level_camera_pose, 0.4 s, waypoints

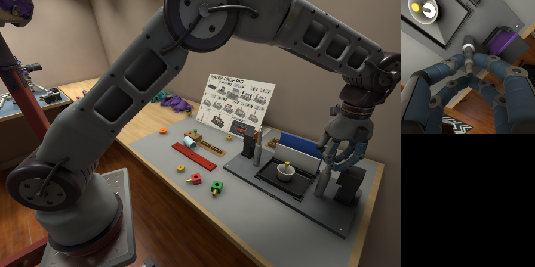R 357 356 396, 1 100 1, 99 -1 -10, 8, tips 18 -11 146, 18 14 146, -18 4 146, -18 -5 145. Base. Camera 1291, -3 52 86, 100 6 0
R589589349501600501599499490008t500500500i500500500m500500500r500500500 B500500500

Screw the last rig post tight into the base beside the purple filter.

R586589352501600501546500411000t500521489i500468482m500471481r500528482
